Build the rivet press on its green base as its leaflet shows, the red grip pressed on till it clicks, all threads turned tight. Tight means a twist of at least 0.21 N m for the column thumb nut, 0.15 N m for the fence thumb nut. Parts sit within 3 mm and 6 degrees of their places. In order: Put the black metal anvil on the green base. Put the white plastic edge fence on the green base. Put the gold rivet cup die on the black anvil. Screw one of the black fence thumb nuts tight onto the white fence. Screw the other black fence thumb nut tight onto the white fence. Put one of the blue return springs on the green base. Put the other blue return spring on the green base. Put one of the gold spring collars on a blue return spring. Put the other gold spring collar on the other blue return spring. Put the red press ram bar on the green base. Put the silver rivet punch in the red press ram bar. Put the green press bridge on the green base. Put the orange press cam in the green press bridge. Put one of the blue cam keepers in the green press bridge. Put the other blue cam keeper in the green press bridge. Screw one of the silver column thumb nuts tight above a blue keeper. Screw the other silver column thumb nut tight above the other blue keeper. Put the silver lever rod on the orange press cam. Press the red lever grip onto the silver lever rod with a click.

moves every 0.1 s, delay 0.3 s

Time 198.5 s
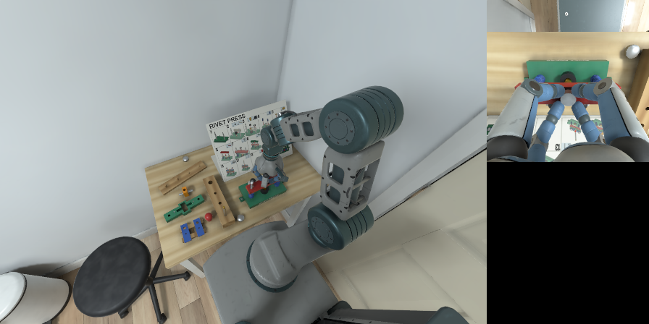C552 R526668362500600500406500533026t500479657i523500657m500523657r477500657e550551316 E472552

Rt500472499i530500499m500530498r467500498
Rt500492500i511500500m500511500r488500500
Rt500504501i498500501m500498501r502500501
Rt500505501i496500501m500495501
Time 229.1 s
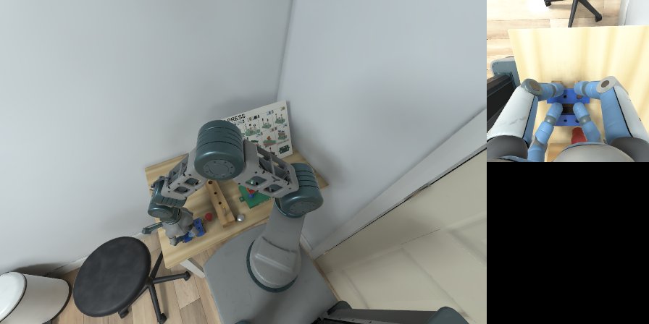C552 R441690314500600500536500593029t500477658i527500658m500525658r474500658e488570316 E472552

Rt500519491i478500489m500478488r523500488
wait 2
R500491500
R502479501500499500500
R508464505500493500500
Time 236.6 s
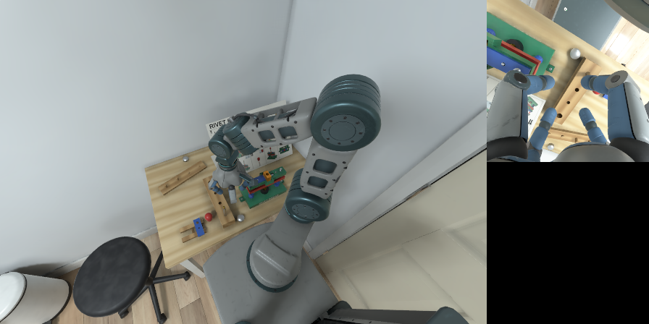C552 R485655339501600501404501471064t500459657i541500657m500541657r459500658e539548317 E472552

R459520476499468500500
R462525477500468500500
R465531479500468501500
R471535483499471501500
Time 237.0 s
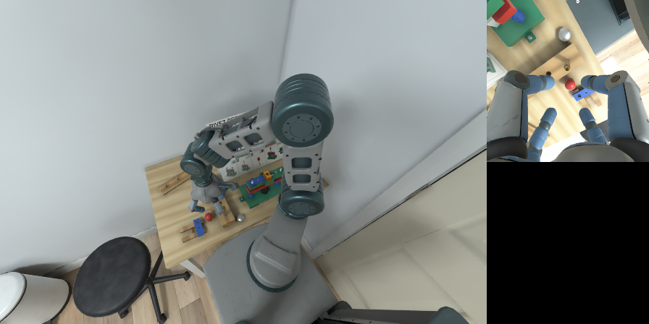C552 R467661329502600500428501431064t500459657i541500657m500541657r459500658e520550321 E472552

R480539488499477500500
R488538493500485501500
R495530497500493501500
R499518500500498501500
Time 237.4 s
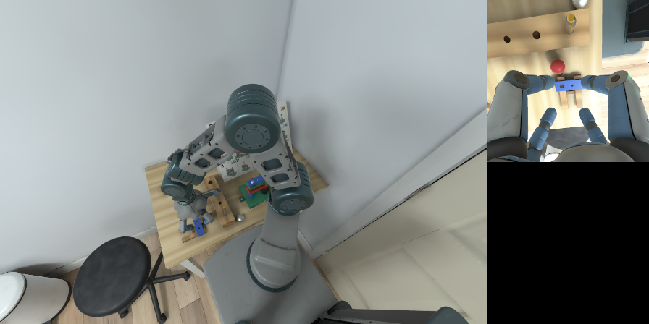C552 R454676321502600500462501407064t500459657i541500657m500541657r459500658e500556321 E472552

R500508501
hold
hold
hold
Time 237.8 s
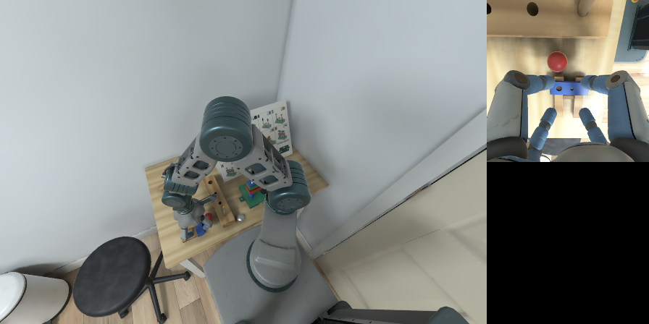C552 R453685320501600500469500405064t500459657i541500657m500541657r459500658e492560320 E472552

hold
R501506500
R501512501
R500514501
R500512500
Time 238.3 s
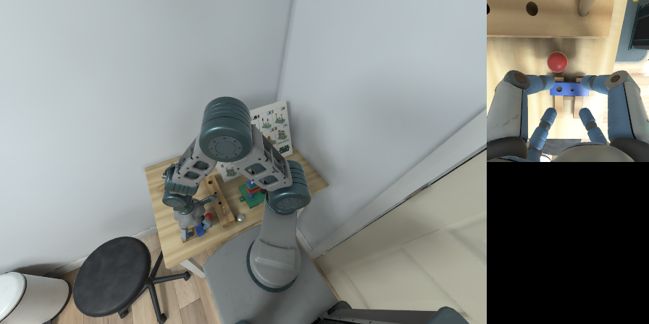C552 R453685321501600500468500405064t500459657i541500657m500541657r459500658e492560321 E472552

R500507500
R500502500
hold
hold
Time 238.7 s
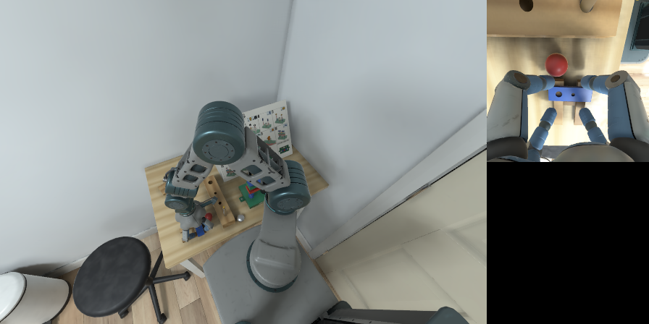C552 R453690321501600500468500405064t500459657i541500657m500541657r459500658e488563321 E472552

Rt500505500i495500500m500496500r505500500
hold
Rt500505500i495500500m500496500r505500500
Rt500505500i495500500m500496500r505500500
Rt500505500i495500500m500496500r505500500
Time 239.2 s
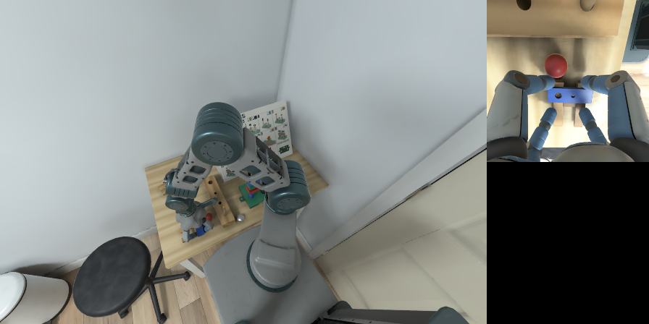C552 R453690321501600500468500405059t500461657i539500657m500539657r461500658e488563321 E472552

Rt500505500i495500500m500496500r505500500
Rt500505500i495500500m500496500r505500500
Rt500505500i495500500m500496500r505500500
Rt500505500i495500500m500496500r505500500
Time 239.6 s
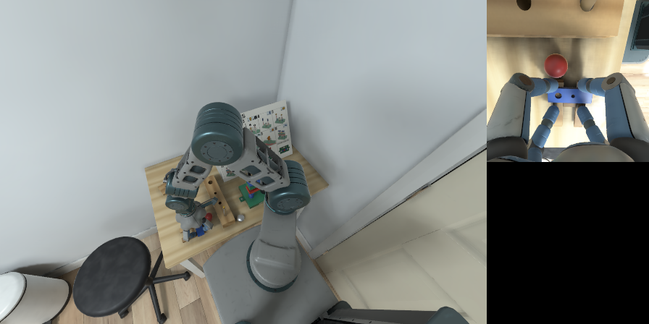C552 R453690321501600500468500405048t500467657i533500657m500535657r467500658e488563321 E472552

Rt500500501i495500500m500496500r505500500
Rt500499500i495500500m500496501r500500499
Ri495500500m500496501
R500501500i494500500m500495501r499500500
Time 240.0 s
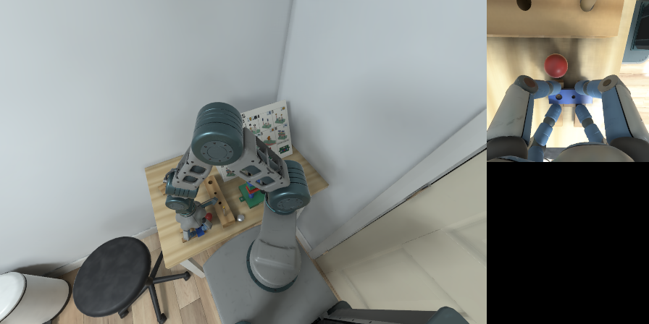C552 R453690321501600500468501405038t500472658i527500658m500528657r472500658e489563321 E472552

Ri494500500m500494500
Ri493500499m500493499
Ri492500499m500492499
Ri491500499m500491499
Ri491500498m500491498
Ri495500498m500490498
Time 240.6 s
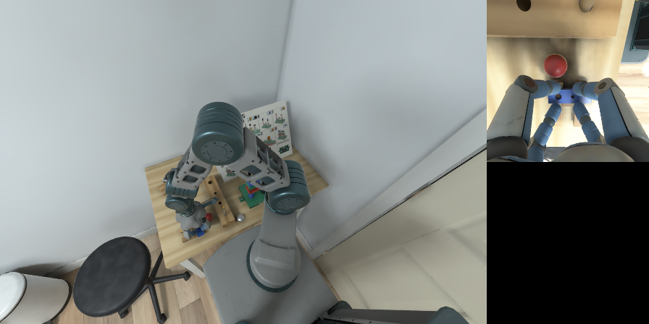C552 R453690321501600500469500405035t500471658i524500659m500525659r471500658e489563321 E472552

Rt500503499i490500496m500490496r505500498
Rt500508497i482500492m500482492r513500495
Rt500513495i474500487m500475487r520500491
Rt500511495i471500485m500473485r519500491
hold
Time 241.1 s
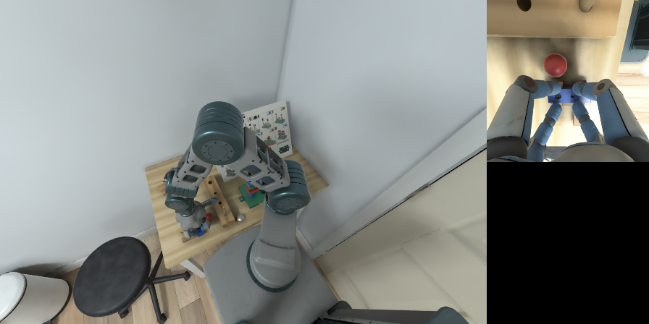C552 R453690321501600500469500405031t500475656i524500660m500524660r475500656e489563321 E472552

Rt500511495
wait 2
R500493501
R500482502501501500500
R504467503501504500500
R509456505500508501500
R517453509500515501500
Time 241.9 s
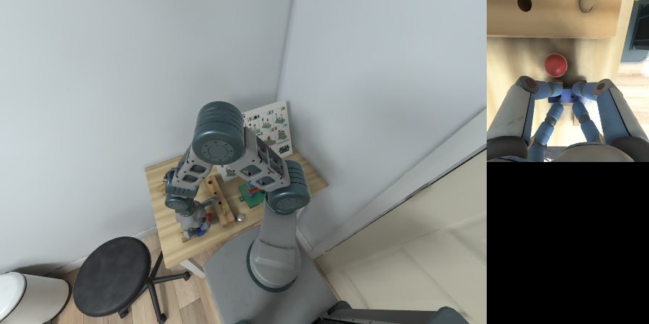C552 R453686321501600500468501405030t500475656i524500660m500524660r476500656e491561321 E472552

R525455514500521500500
R531460518500524500500
R537466521500525500500
R542473523500525499500
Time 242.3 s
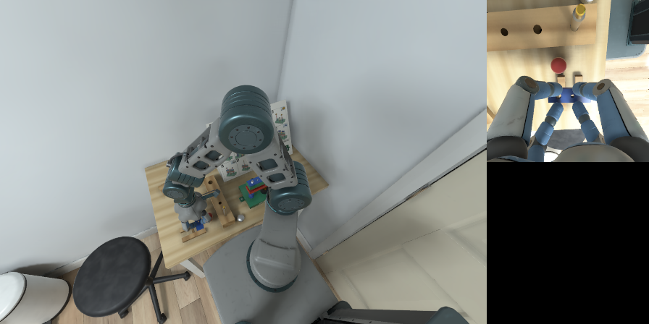C552 R459668324500600501450501413030t500475656i524500660m500524659r476500656e510552321 E472552

R543477525500525499500
R544481526500525500500
R546485526500525500500
R547488526500525500500
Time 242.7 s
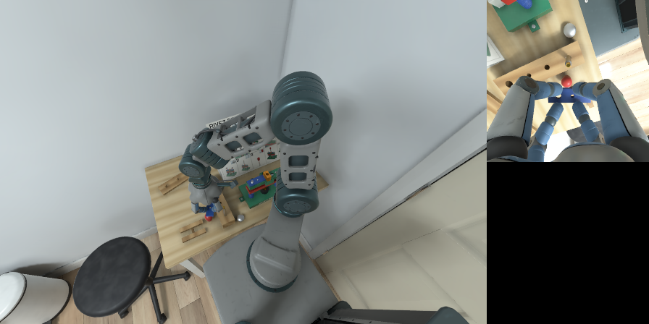C552 R474657332500600501426500433030t500475656i524500660m500524659r476500656e532548319 E472552

R547490527500525500500
R547492527500525500500
R547493527500525500500
R547493527500524499500
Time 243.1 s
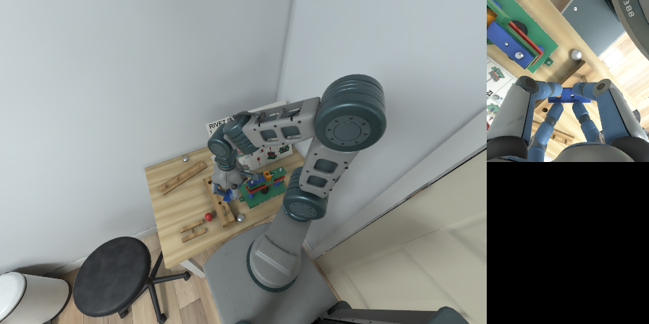C552 R496650344499600500405499468030t500475656i524500660m500524659r476500656e549547312 E472552

R547494527500524499500
R547496527500524500500
R547498527500523500500
R545501526500518500500
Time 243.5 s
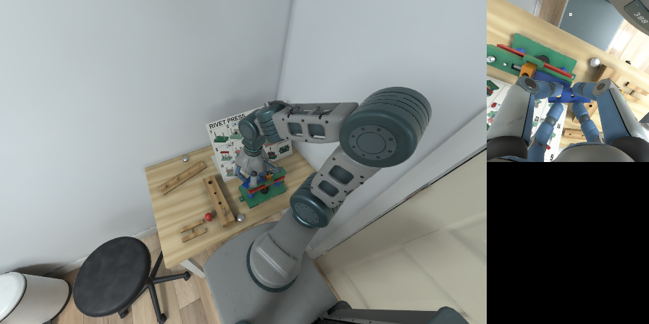C552 R513648354499600500400499499030t500475656i524500660m500524659r476500656e555547305 E472552

R539506523500512500500e503500510
R526511515500506499500
R513514507
R503510503
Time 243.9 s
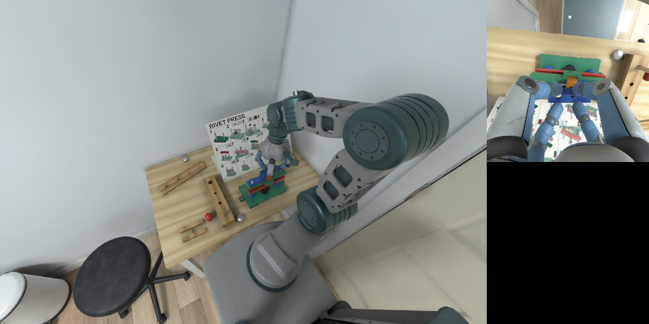C552 R533647364498600500404498529030t500475656i524500660m500524659r476500656e556547306 E472552

R500504501501500500500
hold
hold
hold
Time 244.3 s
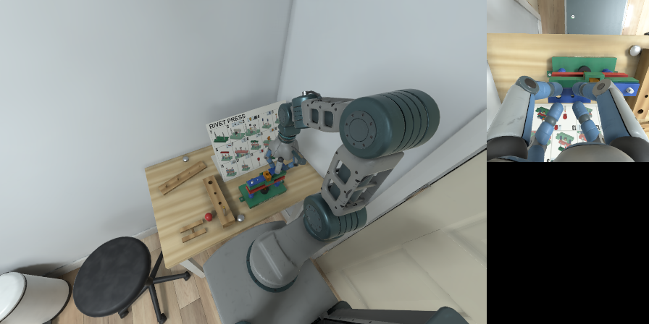C552 R538652367499600500405499532030t500475656i524500660m500524659r476500656e556548309 E472552

hold
hold
R500501500
R500502500
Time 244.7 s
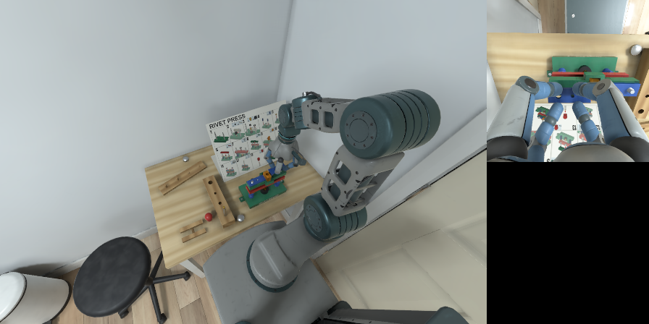C552 R538652367499600500405499532030t500475656i524500660m500524659r476500656e556548309 E472552

R500504500
R500505500
R500505500
R500504500
R500504500
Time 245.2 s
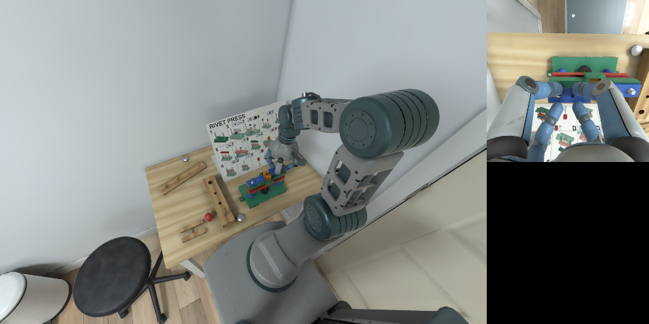C552 R538654367499600500405499532030t500475656i524500660m500524659r476500656e555548310 E472552

R500505500
R500505500
R500505500
R500505500
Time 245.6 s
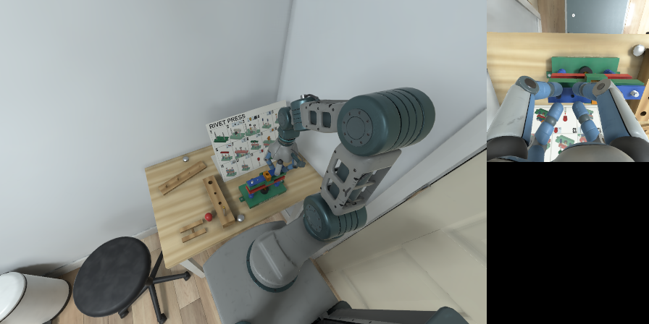C552 R538656368499600500405499532030t500475656i524500660m500524659r476500656e555548311 E472552

R500504500
R500502500
hold
hold
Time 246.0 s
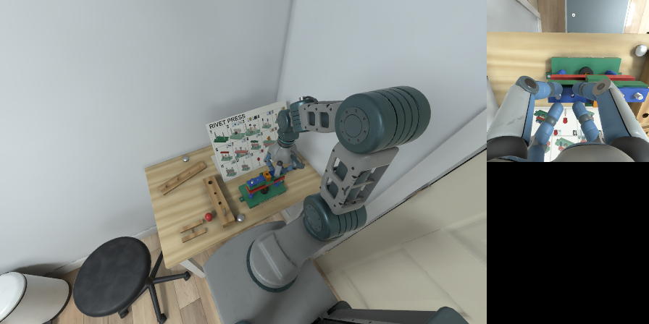C552 R538658368499600500405499532030t500475656i524500660m500524659r476500656e555548313 E472552

Rt500509496i475500487m500476488r516500493
Rt500500498i491500493m500491493r504500497
Rt500490500i508500497m500509497r490500500
Rt500486501i515500498m500515498r485500501
Rt500488502i517500499m500517500r485500502
Ri510500500m500510500r492500501
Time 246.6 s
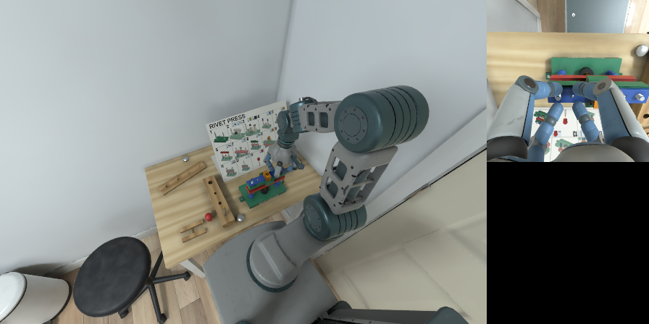C552 R538658368499600500405499532033t500473655i525500658m500525657r475500655e555548313 E472552

Rm500503500
hold
hold
hold
